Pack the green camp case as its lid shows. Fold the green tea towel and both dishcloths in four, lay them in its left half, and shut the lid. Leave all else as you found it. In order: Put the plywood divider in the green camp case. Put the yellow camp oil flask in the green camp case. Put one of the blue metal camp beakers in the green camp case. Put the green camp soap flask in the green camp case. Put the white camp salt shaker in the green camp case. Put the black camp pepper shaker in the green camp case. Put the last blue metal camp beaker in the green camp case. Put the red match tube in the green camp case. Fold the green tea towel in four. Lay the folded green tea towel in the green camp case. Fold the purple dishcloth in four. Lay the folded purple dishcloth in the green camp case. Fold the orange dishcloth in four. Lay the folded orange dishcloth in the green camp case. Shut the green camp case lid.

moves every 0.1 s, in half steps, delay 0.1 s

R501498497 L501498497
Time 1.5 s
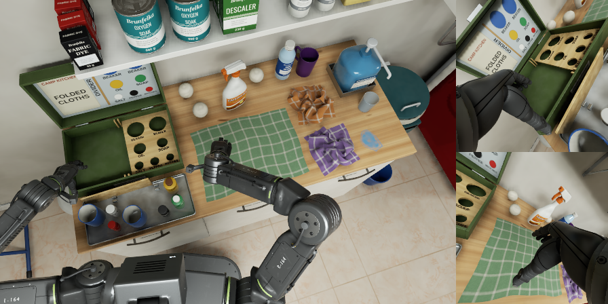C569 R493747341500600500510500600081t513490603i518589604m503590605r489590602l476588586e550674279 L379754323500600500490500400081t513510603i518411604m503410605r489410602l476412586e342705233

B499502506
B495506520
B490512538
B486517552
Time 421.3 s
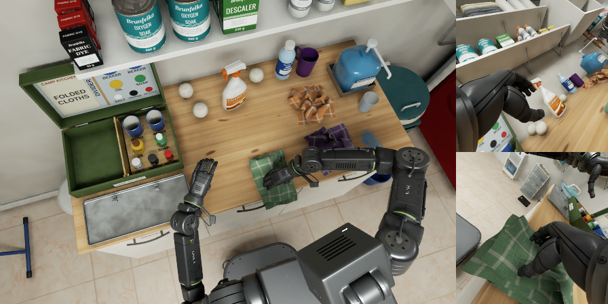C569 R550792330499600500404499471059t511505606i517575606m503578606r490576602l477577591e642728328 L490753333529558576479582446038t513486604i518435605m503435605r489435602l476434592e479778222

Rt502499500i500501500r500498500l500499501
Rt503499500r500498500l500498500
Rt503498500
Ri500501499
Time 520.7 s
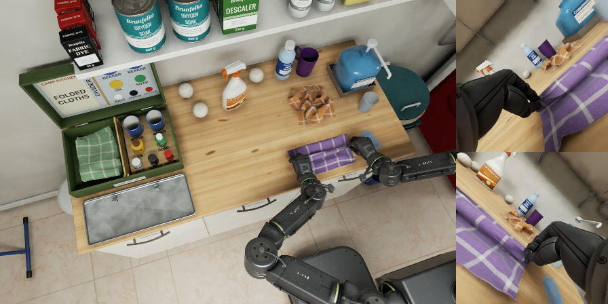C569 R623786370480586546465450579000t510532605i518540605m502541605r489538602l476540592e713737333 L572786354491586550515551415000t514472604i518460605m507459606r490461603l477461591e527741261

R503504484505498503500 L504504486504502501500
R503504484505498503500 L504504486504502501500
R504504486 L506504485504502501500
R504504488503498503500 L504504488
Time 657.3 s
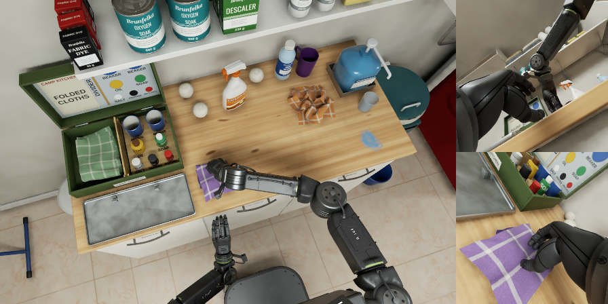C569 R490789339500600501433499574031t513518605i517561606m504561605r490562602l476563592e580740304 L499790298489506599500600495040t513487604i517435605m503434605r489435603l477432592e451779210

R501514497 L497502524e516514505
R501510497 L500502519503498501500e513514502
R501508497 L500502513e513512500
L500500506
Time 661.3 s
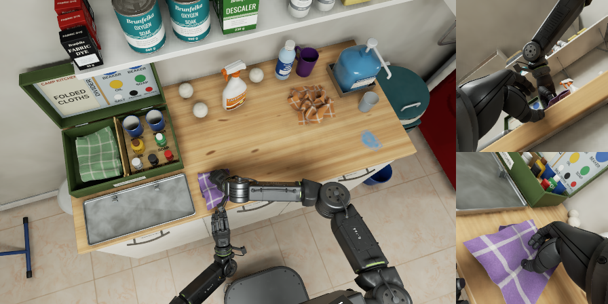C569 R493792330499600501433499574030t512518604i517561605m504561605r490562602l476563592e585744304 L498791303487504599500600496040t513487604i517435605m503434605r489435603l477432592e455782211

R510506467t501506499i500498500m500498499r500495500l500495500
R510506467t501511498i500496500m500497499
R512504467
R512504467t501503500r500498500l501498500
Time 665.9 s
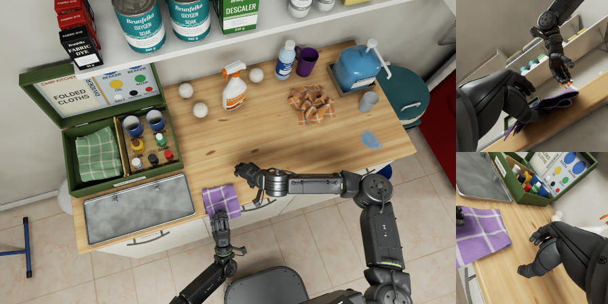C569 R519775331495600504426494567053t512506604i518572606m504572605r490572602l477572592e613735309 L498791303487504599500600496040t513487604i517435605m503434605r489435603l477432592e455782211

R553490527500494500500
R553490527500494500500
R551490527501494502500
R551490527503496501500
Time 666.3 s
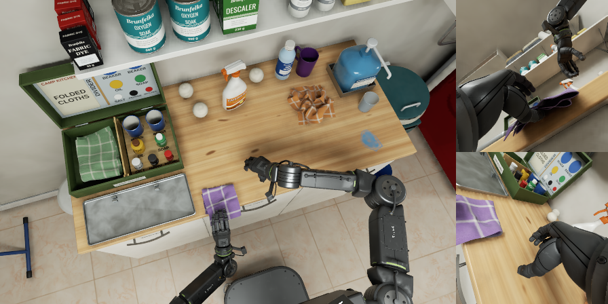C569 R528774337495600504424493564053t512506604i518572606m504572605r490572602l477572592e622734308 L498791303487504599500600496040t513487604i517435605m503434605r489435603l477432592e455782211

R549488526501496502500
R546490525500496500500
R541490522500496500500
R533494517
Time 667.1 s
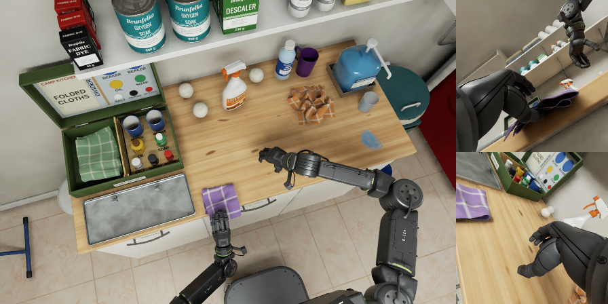C569 R540771344493600505422492561053t512506604i518572606m504572605r490572602l477572592e633733304 L499791303487504599500600496040t513487604i517435605m503434605r489435603l477432592e455782211

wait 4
R499500496
hold
hold
hold
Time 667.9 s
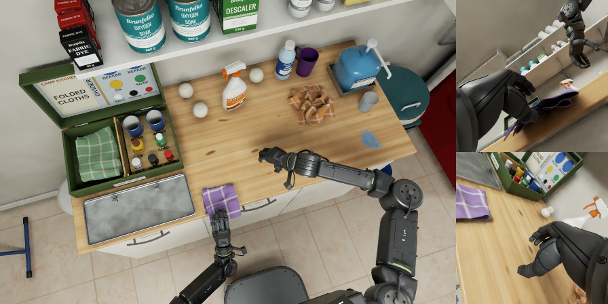C569 R540771344493600505422492561053t512506604i518572606m504572605r490572602l477572592e633733304 L499791303487504599500600496040t513487604i517435605m503434605r489435603l477432592e455782211

L504504499
L506506498499500498500e511510496
L511508501e517516494
L515506501e521518493
L520504504502500499500e522520497
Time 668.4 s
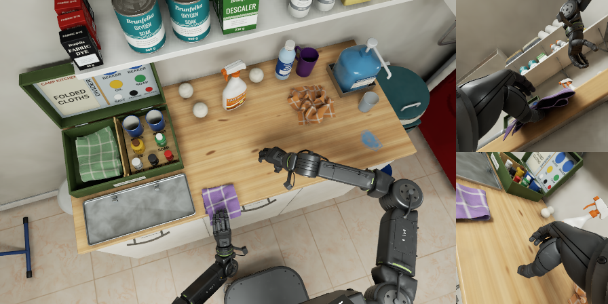C569 R540771344493600505422492561053t512506604i518572606m504572605r490572602l477572592e633733304 L500792303488504599501600496040t513487604i517435605m503434605r489435603l477432592e456784210

L522502503e522518497
L522498503e520518498
L522498503e520516496
L518494503e517514494
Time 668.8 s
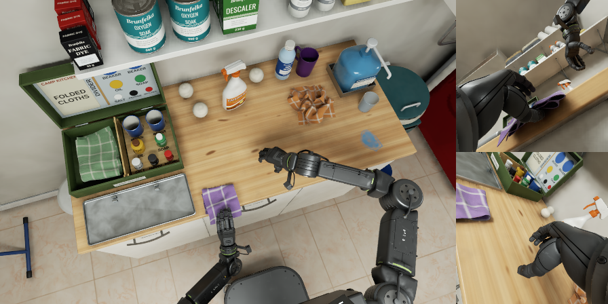C569 R540771344493600505422492561053t512506604i518572606m504572605r490572602l477572592e633733304 L503792304487503599501600497040t513487604i517435605m503434605r489435603l477432592e460787209

L513490502e515510493
L508490499e510508491
L504490499e508506491
Le504504494
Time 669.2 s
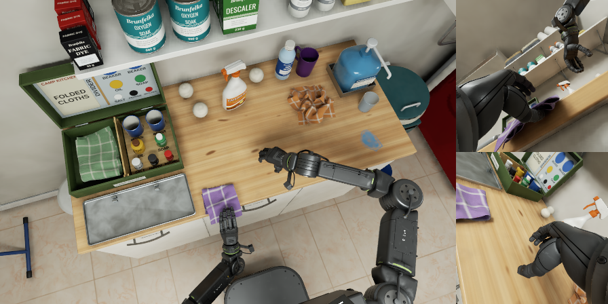C569 R540771344493600505422491561053t512506604i518572606m504572605r490572602l477572592e633733304 L506791305487503599501600497040t513487604i517435605m503434605r489435603l477432592e463789208

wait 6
L499500498
hold
hold
L499498498
hold
L501498496t500495500i500505500m500505500r500506500l500505500
L503498489
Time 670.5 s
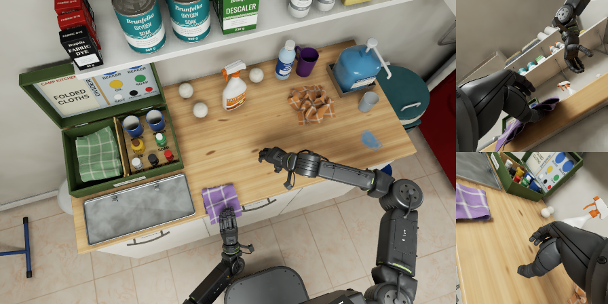C569 R540771344493600505422491561053t512506604i518572606m504572605r490572602l477572592e633733304 L505791305487503599501600497040t513487604i517435605m503434605r489435603l477432592e463790207

L504500486t500495500i500505500m500505500r500506500l500505500
Lt500496500i500505500m500505500r500506500l500505500
L502502493t500496500i500505500m500505500r500506500l500505500
Lt500496500i500505500m500505500r500506500l500505500
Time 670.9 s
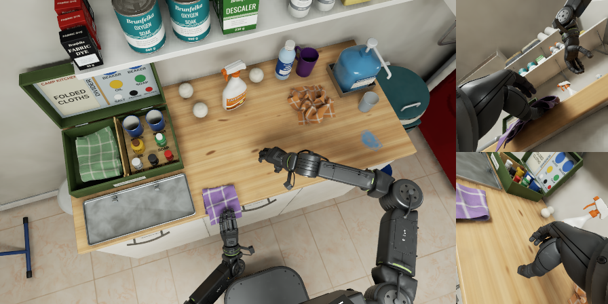C569 R540771344493600505422491561053t512506604i518572606m504572605r490572602l477572592e633733304 L506791303487503599501600497029t513481604i517441605m503440605r490442603l477439592e463790206

L501502497t500496500i500505500m500505500r500506500l500505500
L502502499t500496500i500505500m500505500r500506500l500505500
L501502497t500496500i500505500m500505500r500506500l500505500
L501502497t500496500i500505500m500505500r500506499l500505500
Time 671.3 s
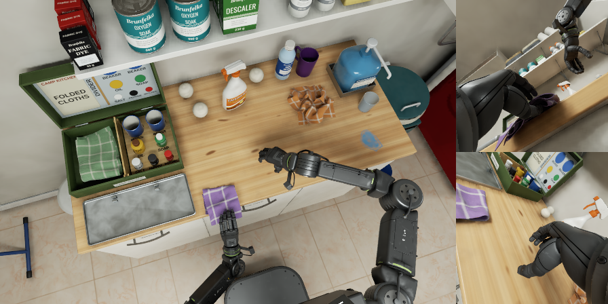C569 R540771344493600505422491561053t512506604i518572606m504572605r490572602l477572592e633733304 L506791303487503599501600497018t513477604i517447605m503447605r489450603l477445592e463790206

L499502498t500495500i500505500m500505500r500506499l500505500
L499502498t500495500i500506500m500505500r500506500l500505500
L499502498t500495500i500506500m500505500r500505500l500505500
L501502497t500495500i500506499m500505500r500505500l500505500
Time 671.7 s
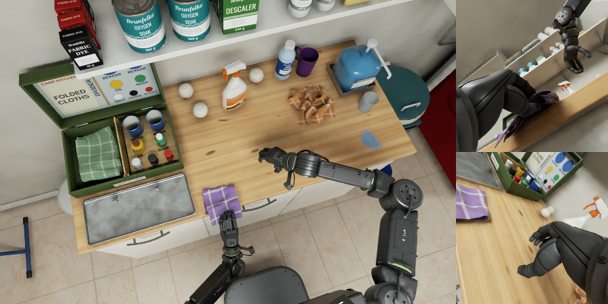C569 R540771344493600505422491561053t512506604i518572606m504572605r490572602l477572592e633733304 L506792303487503599501600497007t513472605i517453606m503453605r489457602l477451592e463790206

L501502497t500495500i500507499m500505500l500505500
Lt500493499i500506498m500506499l500505500
Lt500495499i500503499m500502499l501504500
Lt501484495i499508497m501505497
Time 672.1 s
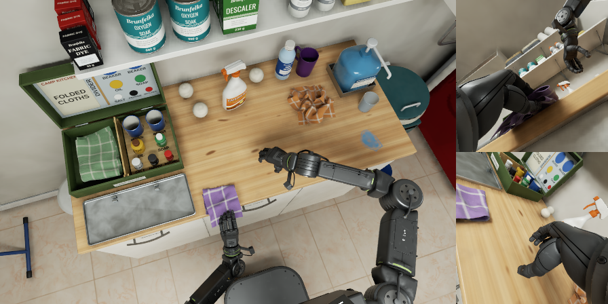C569 R540771344493600505422491561053t512506604i518572606m504572605r490572602l477572592e633733304 L506792303487503599501600497002t513471606i518457606m503457606r489462602l476457592e463790206

Lt502475490i499512495m501508496
Lt503470487i498515494m501509496l500501500
hold
Lt503470487m501510495
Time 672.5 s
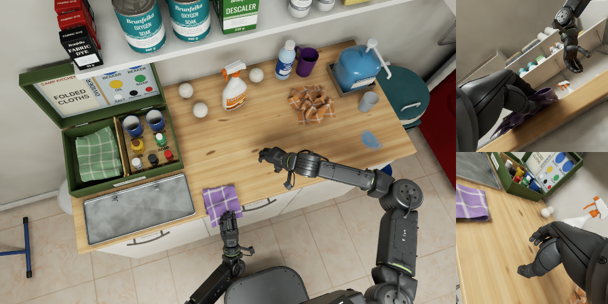C569 R540771344493600505422491561053t512506604i518572606m504572605r490572602l477572592e633733304 L506792303487503599501600497000t512471606i521460605m503456607r489462602l477460592e463790206

hold
hold
L500494500496500499500t504470487i497515493m503511495
L499488503489500497500
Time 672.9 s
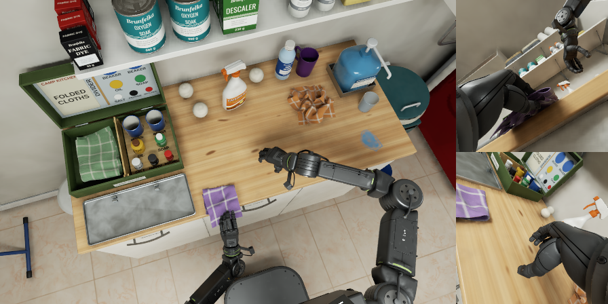C569 R540771344493600505422491561053t512506604i518572606m504572605r490572602l477572592e633733304 L506792303487503599501600497000t511470605i519458606m501457607r489462602l477460592e463790206

L497478505482498495500
L498472507477498493500
L499468509473496494500
L499468509473496494500
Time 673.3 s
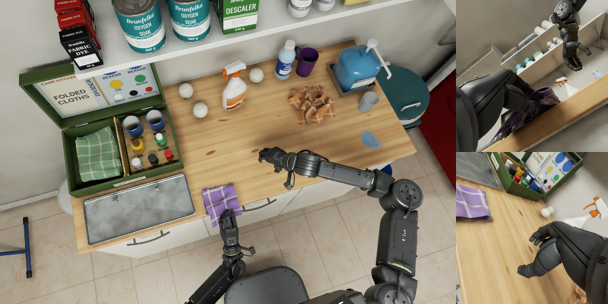C569 R540771344493600505422491561053t512506604i518572606m504572605r490572602l477572592e633733304 L505790304487513598503599487000t511470606i518457606m501457607r489462602l477460592e462789205

L497466509473496494500
L496468512471498495500
L496468512469498495500
L496470514469498495500
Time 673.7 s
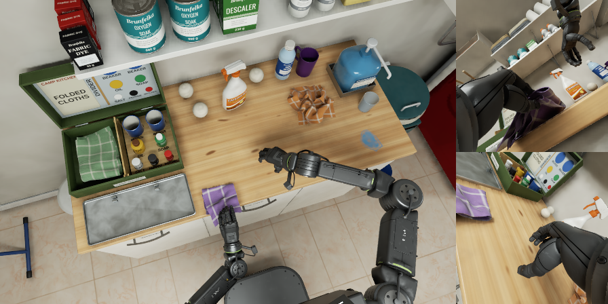C569 R540771344493600505422491561053t512506604i518572606m504572605r490572602l477572592e633733304 L505785306485530594508595470000t511470606i518457606m501457607r489462602l477460592e461788203

L496470514469498495500
L497470516470498497500
L497472516470498499500
L496476514472498499500
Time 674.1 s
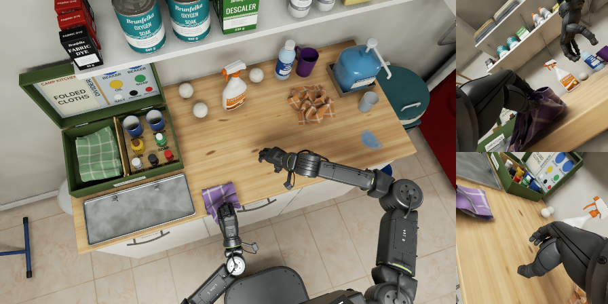C569 R540771344493600505422491561053t512506604i518572606m504572605r490572602l477572592e633733304 L504780309485548586510588453000t511470606i518457606m501457607r489462602l477460592e459787206

L497480509479498499500
L498486507485500499500
L499490503491500499500
hold
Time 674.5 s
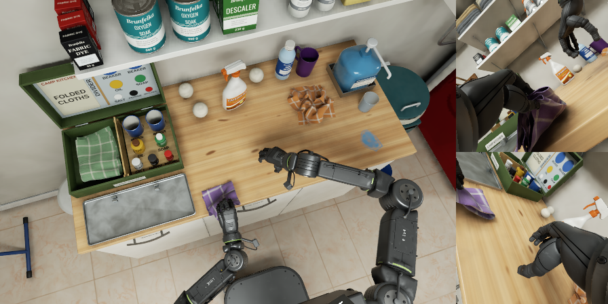C569 R540771344493600505422491561053t512506604i518572606m504572605r490572602l477572592e633733304 L503777311485560579511580441000t511470606i518457606m501457607r489462602l477460592e458786211

hold
hold
R508492493 L496488506497500499500
R518484486503500503500 L491474511496500499500
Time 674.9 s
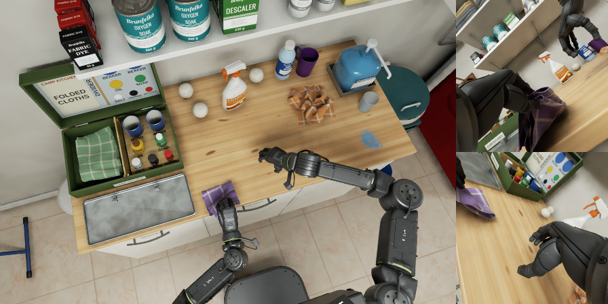C569 R540771344493600505422491561053t512506604i518572606m504572605r490572602l477572592e633733304 L503777311485562577512579440000t511470606i518457606m501457607r489462602l477460592e458785212

R529476480504500505500 L485458520494500500500
R536472475507502508500 L480448523494500500500e483472544
R539470472507502508500 L476442525491500499500e480466547
R541470470507502508500 L475440525491498499500e480464547
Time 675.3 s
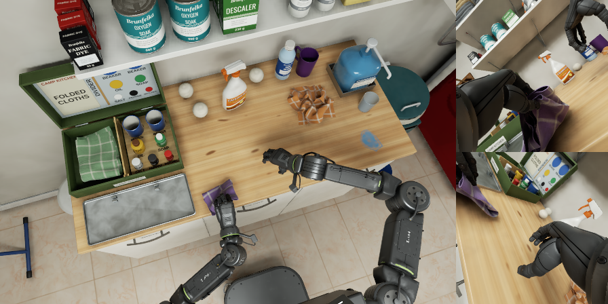C569 R544768341491599507422488561053t512506604i518572606m504572605r490572602l477572592e639733302 L501771314485564575512577437000t511470606i518457606m501457607r489462602l477460592e456782217

R541472470507502508500 L470440525485498499500
R541474470507502508500 L465440522479498501500
R541474470507502508500 L462442519475498500500
R541474470507500508500 L459442518473496501500
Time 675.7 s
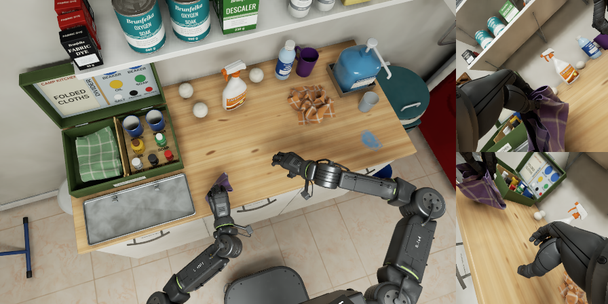C569 R551763337485598512424481562053t512506604i518572606m504572605r490572602l477572592e648732297 L496761319485571569513571431000t511470606i518457606m501457607r489462602l477460592e452775225

R539476470505500509500 L463442516471498501500e473428551
R539478470505502509500 L466442518471498501500e442364547
R537478471505502509500 L463442514469496502500e429322534
R536478474506500506500 L456442512467492502500e440308522
